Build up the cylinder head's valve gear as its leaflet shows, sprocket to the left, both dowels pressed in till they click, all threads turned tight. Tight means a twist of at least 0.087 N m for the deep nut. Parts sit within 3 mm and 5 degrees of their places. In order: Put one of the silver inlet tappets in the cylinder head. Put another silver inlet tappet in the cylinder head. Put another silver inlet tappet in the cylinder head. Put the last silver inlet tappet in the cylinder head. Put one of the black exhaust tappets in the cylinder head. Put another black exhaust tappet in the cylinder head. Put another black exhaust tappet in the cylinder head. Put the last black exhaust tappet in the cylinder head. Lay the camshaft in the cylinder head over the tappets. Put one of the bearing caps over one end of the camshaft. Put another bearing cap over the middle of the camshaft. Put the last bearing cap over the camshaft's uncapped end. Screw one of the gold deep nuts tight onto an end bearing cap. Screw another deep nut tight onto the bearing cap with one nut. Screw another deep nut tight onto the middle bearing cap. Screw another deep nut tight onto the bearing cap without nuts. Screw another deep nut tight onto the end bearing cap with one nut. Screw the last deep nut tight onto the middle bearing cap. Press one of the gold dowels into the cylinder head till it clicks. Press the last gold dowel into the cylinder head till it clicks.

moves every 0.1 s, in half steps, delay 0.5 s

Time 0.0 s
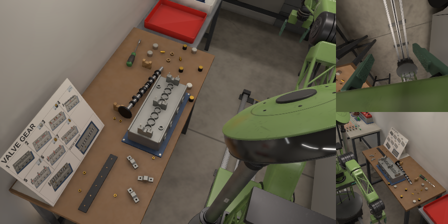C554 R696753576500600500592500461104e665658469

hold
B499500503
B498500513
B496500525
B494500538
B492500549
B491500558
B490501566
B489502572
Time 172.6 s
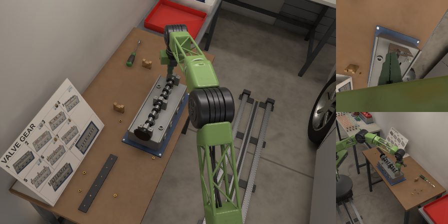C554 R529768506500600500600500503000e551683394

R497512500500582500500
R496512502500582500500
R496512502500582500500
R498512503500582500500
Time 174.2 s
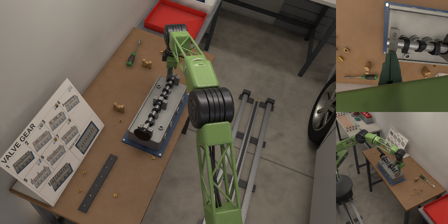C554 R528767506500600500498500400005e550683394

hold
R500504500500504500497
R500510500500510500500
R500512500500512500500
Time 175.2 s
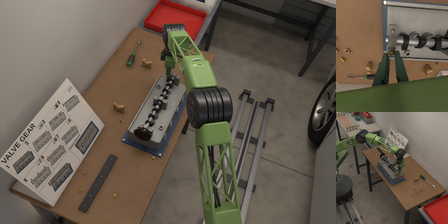C554 R527768506500600500491500400013e550684395

R500500503500534500500
R500500503500540500500
R500500503502540501500
R502500501502540501500
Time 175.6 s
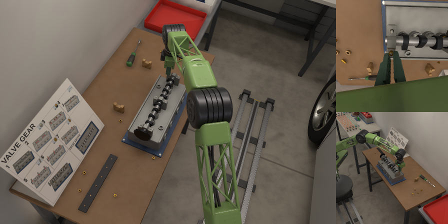C554 R527768506500600500489500401009e550684395

R502500501500540500500
R502500501498540499500
R502500501500540500500
R502500501500540500500
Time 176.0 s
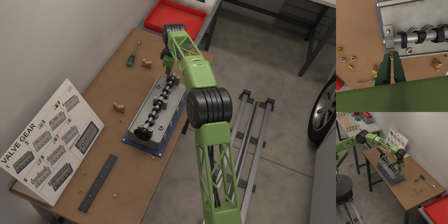C554 R527768506500600500467500406009e550684395

R502500501500542500500
R502500501500542500500
R502500501500538500500
R502500501500524500500
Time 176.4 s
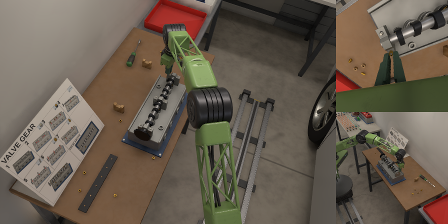C554 R527768507500600500441500419010e550684395

hold
R500500500
hold
R500500500500500500510
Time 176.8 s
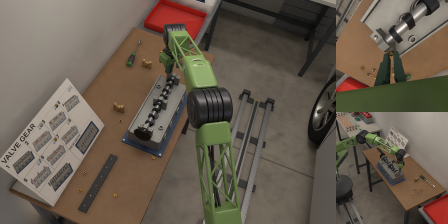C554 R528768507500600500420500440010e550685395

R500498500500500500507
hold
R500498500
hold
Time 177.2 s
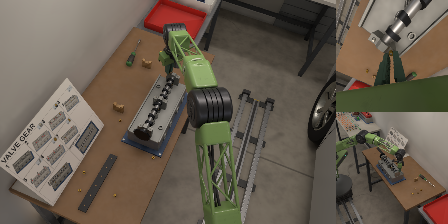C554 R528768507500600500416500446010e550685395

hold
hold
hold
R500498500
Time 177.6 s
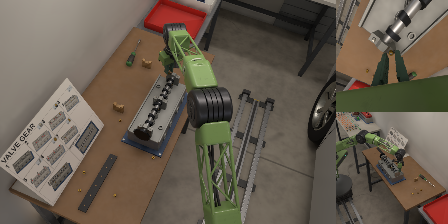C554 R528768507500600500416500446018e550685395

R500494500
R500486500
R498482499500498500503
R494480495500494500500
R487482487500486500500
R477488477500474500500
R467496467500464500500
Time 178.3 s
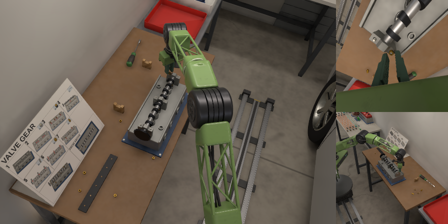C554 R528766507500600500416500446018e550684395

R455504457500452500500
R447508451500444500500
R444518449498440499500
R443526446498438499500
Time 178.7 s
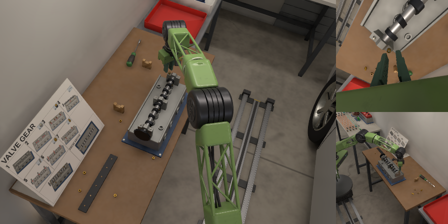C554 R525763504500600500422500437021e549681393

R442530445500436500500
R440530443500434500500
R440530443500436500500
R440530443499436502500
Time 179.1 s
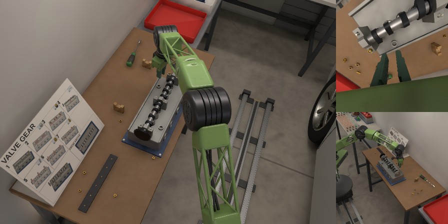C554 R514765494500600500453500412021e543674386

R442532445499436502500
R442534445500436500500
R442534445500436500500
R442536445500436500500
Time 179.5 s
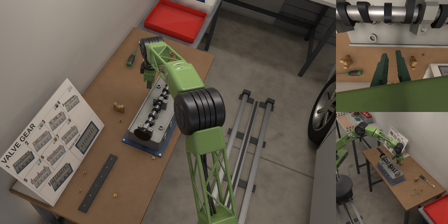C554 R501772482500600500501500400021e536669379

R443540446500438500500
R445540447500440500500
R452540455500448500500
R460538464497456500500
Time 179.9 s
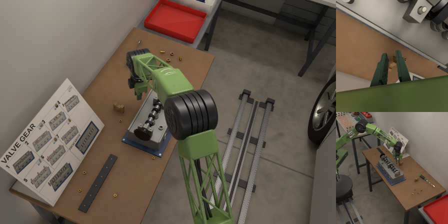C554 R489779470500600500548500412021e529666373

R472532474497468500500
R482524481500480500500
R490514490500490500500
R495508496500496500500
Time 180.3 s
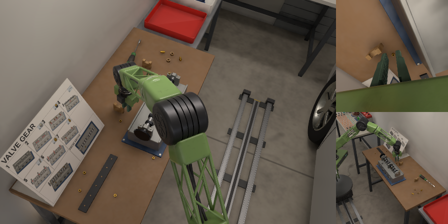C554 R477788458500600501581500441021e521665369

hold
hold
hold
hold
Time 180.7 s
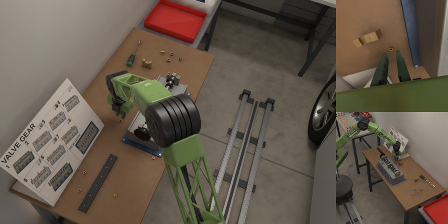C554 R472793454500600500590500456021e518666369

hold
R500512500
R499524502
R500532503
R500534503
R500532503
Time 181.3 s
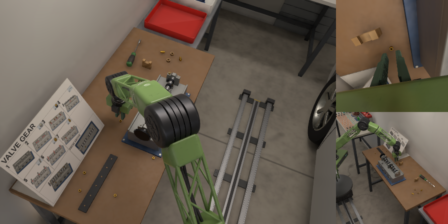C554 R472794454500600500590500457021e518667369

R499530502500498500480
hold
hold
hold
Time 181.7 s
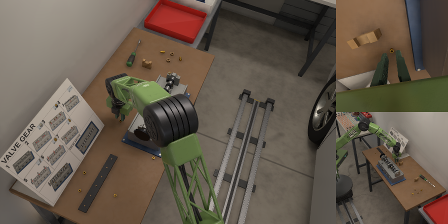C554 R472799454500600500590500456021e517669371

hold
hold
hold
hold
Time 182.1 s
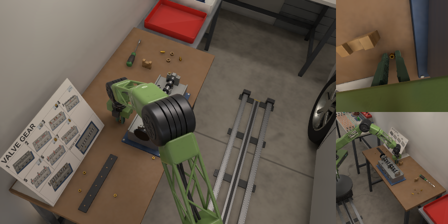C554 R472804455500600500590500457010e516671373

R500496500
R500490500
R502478501
R505466504500494500500
R517456511500480500500
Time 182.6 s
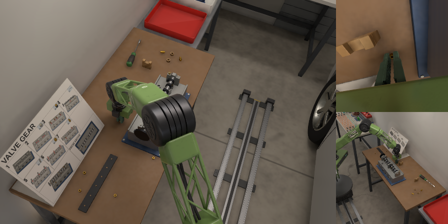C554 R472803455500600500590500457009e516671373

R528452519500464500500
R540448526500450500500
R547444531500440500500
R550442534500436500500
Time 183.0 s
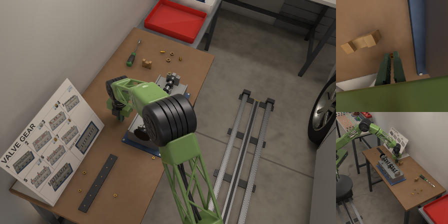C554 R473799455500600500591500459009e517669371

R550442537500434500500
R551444535500432500500
R553450536498432499500
R553458536498432499500
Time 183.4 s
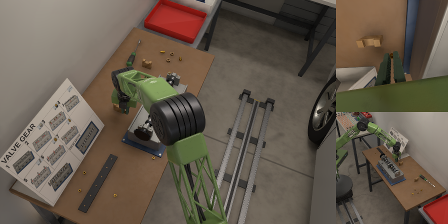C554 R481787460500600500600500493009e523665370

R553466536500432500500
R553468536500430500500
R553468536501430498500
R552470538501432498500
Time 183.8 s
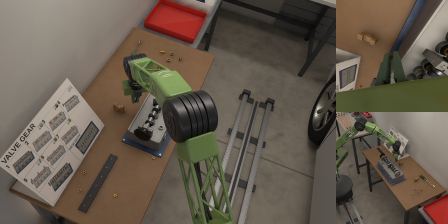C554 R492775468500600500590500543009e531663371

R551470535500432500500
R553476536500432500500
R553482536500432500500
R553490536500432500500
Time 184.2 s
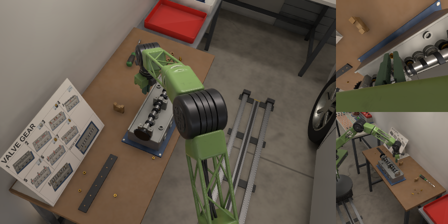C554 R503768476500600500557500582009e538663374

R552498538500432500500
R553500536500432500500
R551498535500432500500
R551498535502432501500
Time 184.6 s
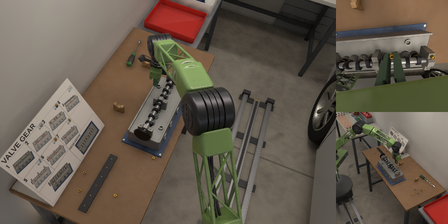C554 R516762485500600500503500600009e544665378

R551500535502434501500
R547502531500440500500
R541502529501446498500
R530502523501458498500
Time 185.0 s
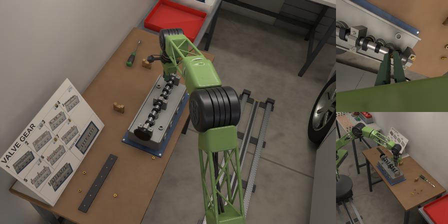C554 R528762493500600500453500588009e550669383

R522506514500472500500
R512508507500486500500
R504506501
R500502500500498500500
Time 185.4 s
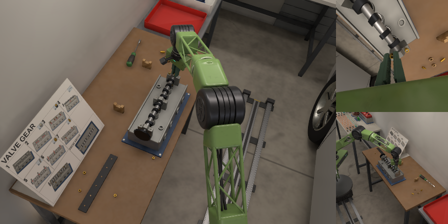C554 R536762499500600500423500563009e556673388

hold
hold
hold
hold
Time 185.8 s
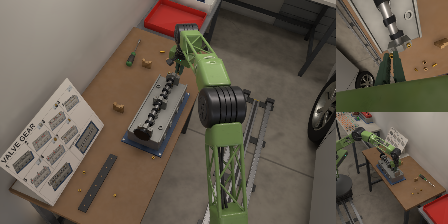C554 R539763501500600500415500552009e557675389

R499510502
R500518503
R500520503
R500512500
R500508500
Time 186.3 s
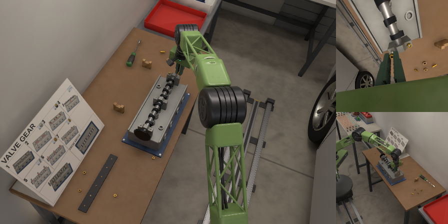C554 R539763501500600500414500552009e557675389

R500508500
hold
hold
R500502500500534500500
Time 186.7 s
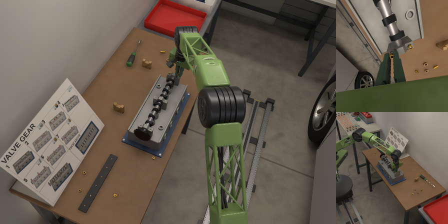C554 R539767501500600500415500552009e557676390

R500502500500568500500
R500502500500580500500
R500502500500582500500
R500502500500582500500
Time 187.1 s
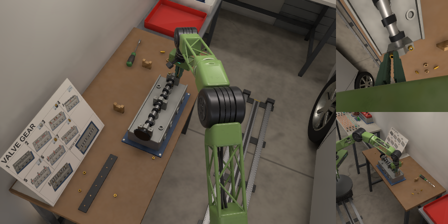C554 R539768501500600500415500552009e557676391

R500502500500580500500
R500502500500580500500
R500502500500582500500
R501502498500582500500
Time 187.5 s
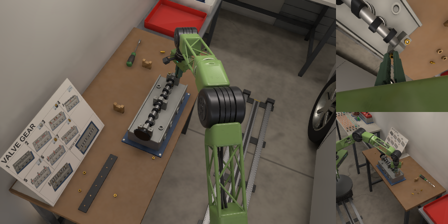C554 R539768501500600500455500589009e557676391

R501502498500580500500
R501502498500580500500
R500502500500580500500
R500502500500580500500
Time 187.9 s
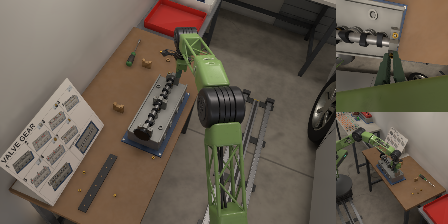C554 R539768501500600500514500599009e557676390

R500500500500582500500
R501500498500582500500
R498500499500580500500
R498500499500580500500
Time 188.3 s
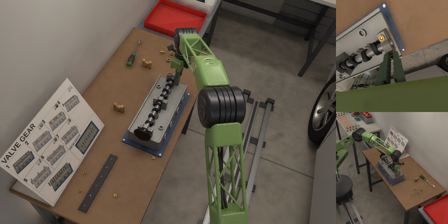C554 R539768501500600500568500573009e557676390

R500500500500582500500
R500500500500582500500
R500500500500580500500
R500500500498580499500
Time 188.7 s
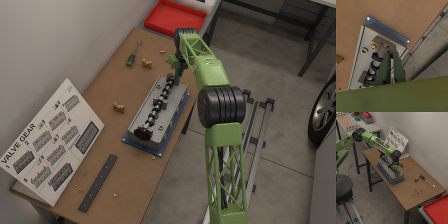C554 R539768501500600500598500521009e557676390

R500500500498582499500
R498502499500582500500
R498502499500580500500
R500500500498580499500
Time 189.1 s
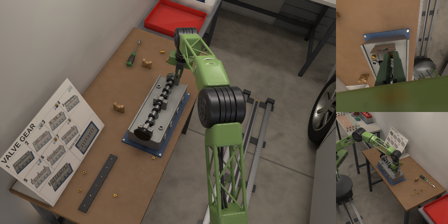C554 R539768501500600500592501461009e557676390

R500500500498582499500
R500502500500582500500
R500500500500582500500
R500500500498580499500
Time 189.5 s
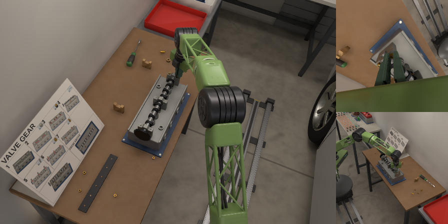C554 R539768501500600500553501415009e557676390

R500500500498580499500
R499500502500580500500
R499500502500582500500
R500500500500582500500
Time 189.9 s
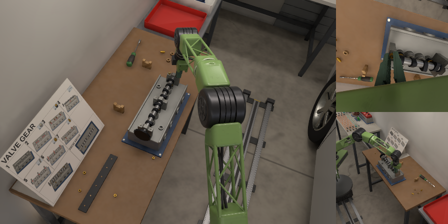C554 R539768501500600500494500400009e557676390

R500500500501580498500
R499502502501576498510
R499500502500550500508
R500498500500520500500
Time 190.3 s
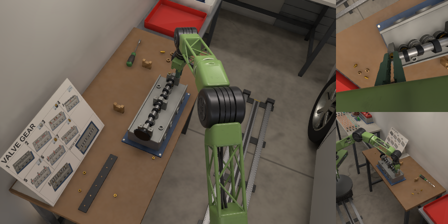C554 R539768501500600500432500427009e557677391

hold
hold
hold
hold
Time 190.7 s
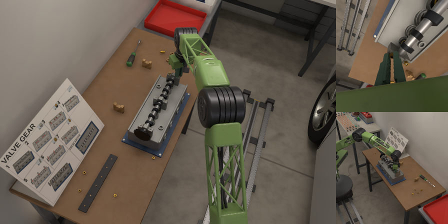C554 R539767501500600500407500462017e557676391

hold
R502496501
R502490501500494500500
R500492500500466500500
R500496500500436500500
R500500500500420500483
